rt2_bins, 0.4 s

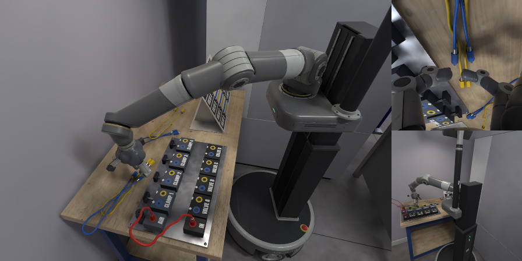R 714 253 53, -2 -14 -99, 81 -59 6, 15, tips 0 -20 158, 30 125 157, 0 18 160, -30 125 157. Base. Camera 430 793 747, 6 -76 -65, -100 -6 -2

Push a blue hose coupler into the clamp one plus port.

0 141 146 114 128 128 134 243 128 130 127 128 127 128 128 125 127 128 128 128 128 128 128
